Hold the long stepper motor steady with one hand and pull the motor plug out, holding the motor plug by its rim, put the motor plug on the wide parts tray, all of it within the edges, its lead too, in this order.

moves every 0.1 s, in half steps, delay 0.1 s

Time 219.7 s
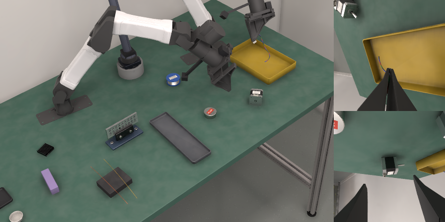C542 R534773583573568498496507600074 L558773633519587455486548587003

R477486496499488507500
R488492498
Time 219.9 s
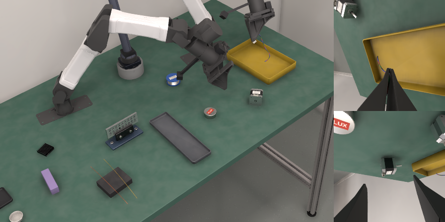C542 R529770582570571503489507599074 L558773633519587455486548587003

hold
hold
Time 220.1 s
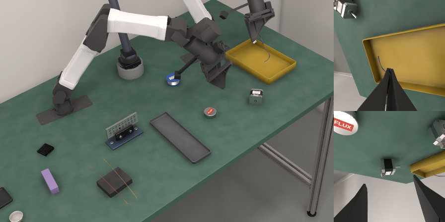C542 R529770582570572504487507599074 L558773633519587455486548587003

hold
L502526501
L502554501
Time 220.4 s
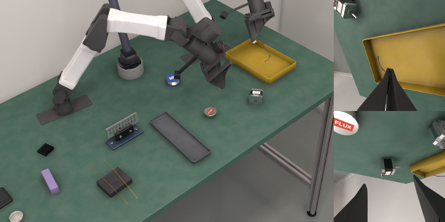C542 R529770582570572504488507599074 L558773633519587455486548587003

L500572503
L500574503
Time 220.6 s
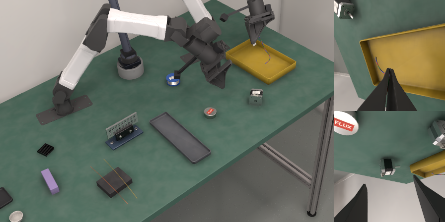C542 R529770582570572504488507599074 L558779633519587455486548587003

L500568503
L502558501
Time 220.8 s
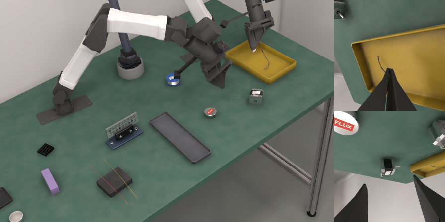C542 R529770582570572504488507599074 L558784634519587455486548587003

L502548501
L500540500
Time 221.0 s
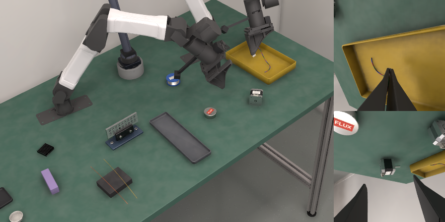C542 R529770582570572504488507599074 L558790634519587455486548587003

L500530500
L500520500
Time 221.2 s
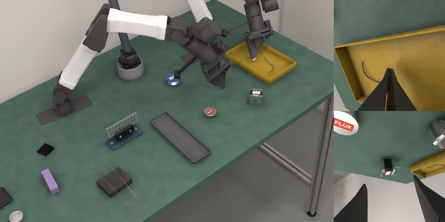C542 R529770582570572504488507599074 L558795634519587455486548587003

L500512500
hold
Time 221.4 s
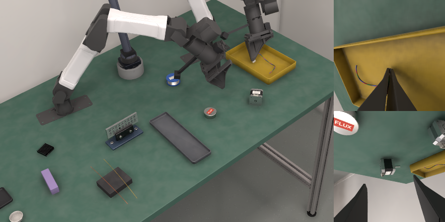C542 R529770582570572504488507599074 L558796634519587455486548587003

hold
hold
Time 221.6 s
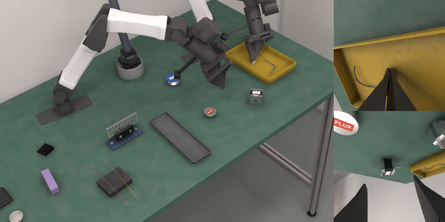C542 R529770582570572504488507599074 L558797634519587455486548587003

L501500498498500499513
hold
hold
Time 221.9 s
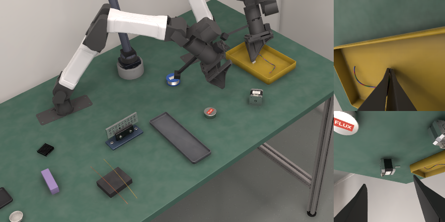C542 R529770582570572504488507599074 L558797634519587455486548587016

L500500500
hold
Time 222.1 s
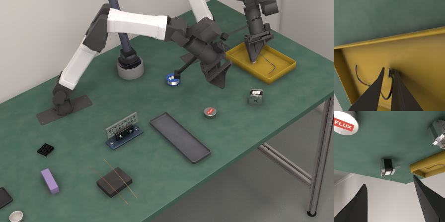C542 R529770582570572504488507599074 L558797634519587455486548587016

hold
L499492502
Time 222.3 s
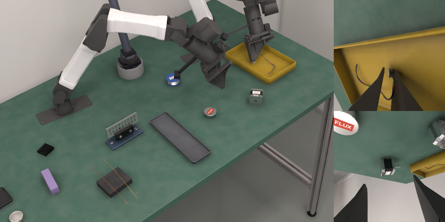C542 R529770582570572504488507599074 L558797634519587455486548587016

L495478506
L491462514499500502504
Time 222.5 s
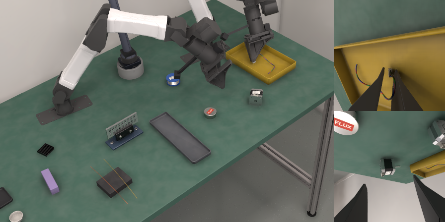C542 R529770582570572504488507599074 L558796634519587455486548586016

L488446524
L488432527500502500513
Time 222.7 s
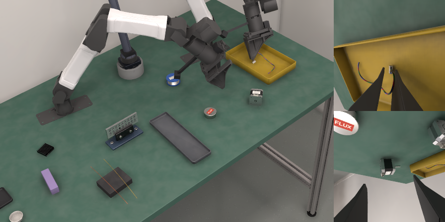C542 R529770582570572504488507599074 L557792636519587454486548586020

L489422525
L492420522500500500508
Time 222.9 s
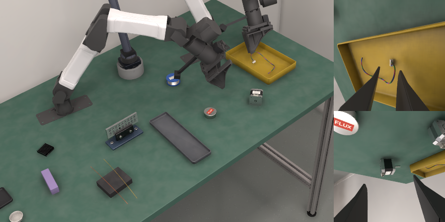C542 R529770582570572504488507599074 L556785639519587454486548586031

L492428519
L491436516500500500505
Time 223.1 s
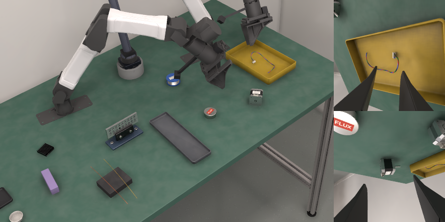C542 R529770582570572504488507599074 L556780640519587454486548586039

L493444515
L494460510
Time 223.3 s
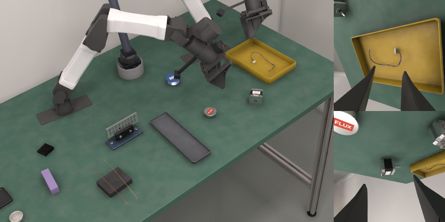C542 R529770582570572504488507599074 L555774642519587455486548586044

L496480505
L499492502
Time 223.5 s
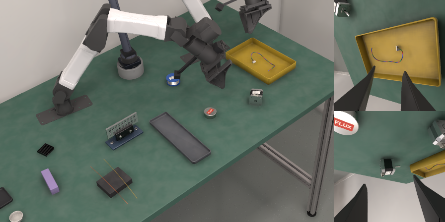C542 R529770582570572504488507599074 L554769643519587455486548587044

hold
hold
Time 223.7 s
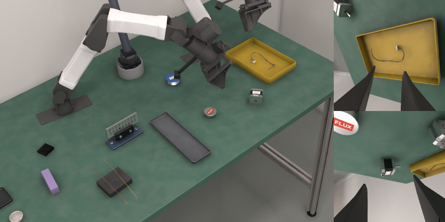C542 R529770582570572504488507599074 L554769643519587455486548587044

hold
hold
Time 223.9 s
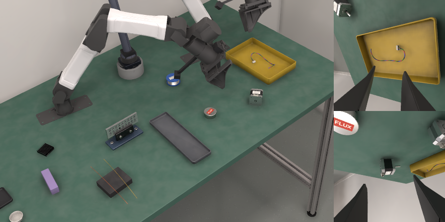C542 R529770582570572504488507599074 L554769643519587455486548587044

hold
hold
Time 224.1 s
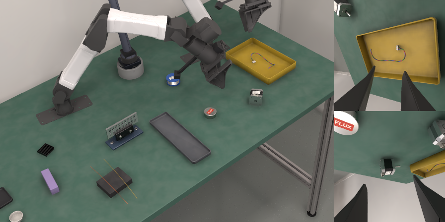C542 R529770582570572504488507599074 L554769643519587455486548587044

hold
hold
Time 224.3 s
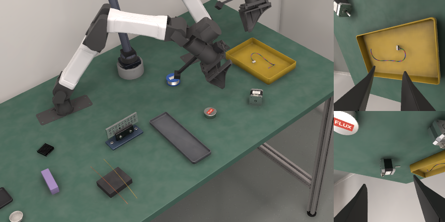C542 R529770582570572504488507599074 L554769643519587455486548587044

hold
hold
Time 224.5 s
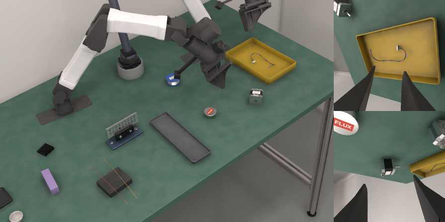C542 R529770582570572504488507599074 L554769643519587455486548587044

hold
hold
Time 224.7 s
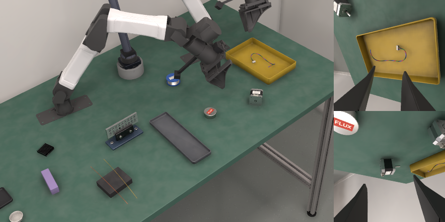C542 R529770582570572504488507599074 L554769643519587455486548587044

hold
hold
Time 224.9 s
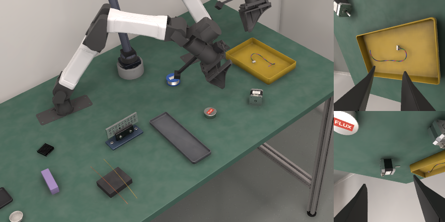C542 R529770582570572504488507599074 L554769643519587455486548587044

hold
hold
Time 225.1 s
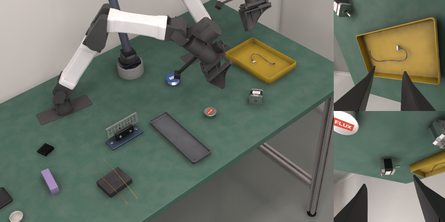C542 R529770582570572504488507599074 L554769643519587455486548587044

hold
hold
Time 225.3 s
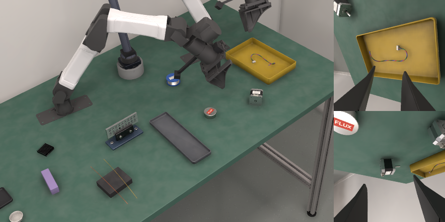C542 R529770582570572504488507599074 L554769643519587455486548587044

hold
hold
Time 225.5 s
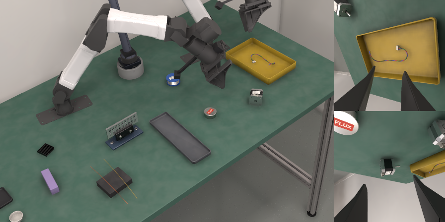C542 R529770582570572504488507599074 L554769643519587455486548587044

hold
hold
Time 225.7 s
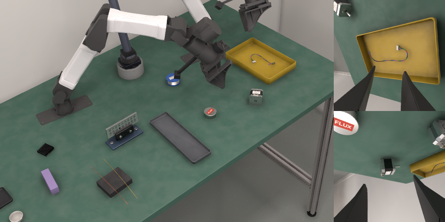C542 R529770582570572504488507599074 L554769643519587455486548587044

hold
hold
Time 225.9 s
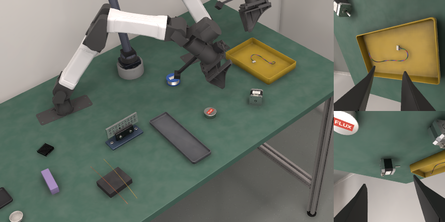C542 R529770582570572504488507599074 L554769643519587455486548587044

hold
hold
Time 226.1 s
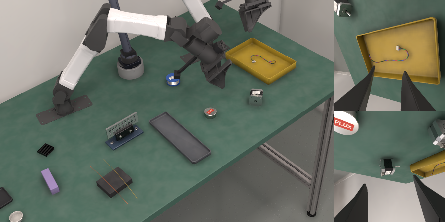C542 R529770582570572504488507599074 L554769643519587455486548587044

hold
hold
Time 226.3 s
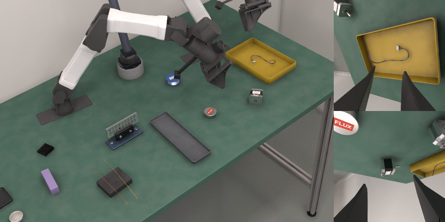C542 R529770582570572504488507599074 L554769643519587455486548587044

hold
hold
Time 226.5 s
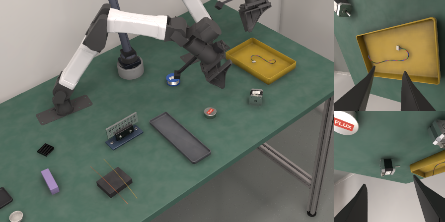C542 R529770582570572504488507599074 L554769643519587455486548587044

hold
hold
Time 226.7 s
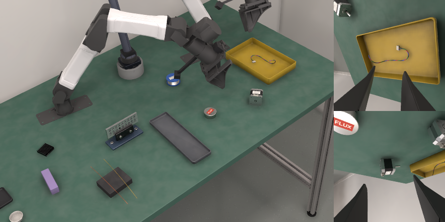C542 R529770582570572504488507599074 L554769643519587455486548587044

hold
hold
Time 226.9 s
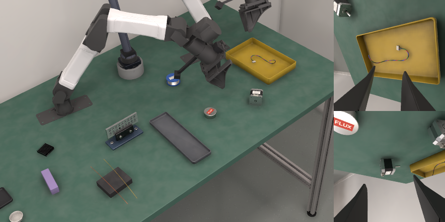C542 R529770582570572504488507599074 L554769643519587455486548587044

hold
hold
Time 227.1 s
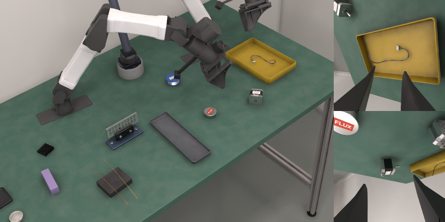C542 R529770582570572504488507599074 L554769643519587455486548587044

done
